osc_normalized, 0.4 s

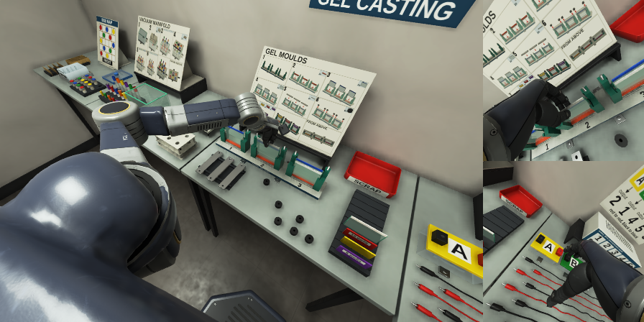R 452 -360 203, 0 0 -100, 100 0 0, 96, tips 15 -12 123, 21 106 124, 4 106 125, -13 107 122, -28 104 102. L 572 284 122, 3 0 -100, -100 -1 -3, 1, tips 15 -39 124, 24 -54 125, 6 -54 125, -10 -42 56, -22 -41 51. Base. Head 37 49. Camera 95 47 618, 52 40 -75, 60 -80 0

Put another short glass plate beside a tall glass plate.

[0.000, 0.000, 0.000, 0.000, 0.000, 0.000, -1.00, 0.000, 0.000, 0.000, 0.000, 0.000, 0.000, 0.000, 0.000, 0.000, 0.000, 0.000, 0.000, 0.000, 0.000, 0.000, 0.000, 0.000, 0.000, 0.000, 0.000, 0.000, 0.71, 0.000, 0.032, 0.001, 0.000, -0.032, 0.000, -0.001, -0.041, 0.003, 0.001, 0.004, 0.028, 0.003, 0.003, 0.022, 0.000, 0.000, 0.000, 0.000, 0.000]
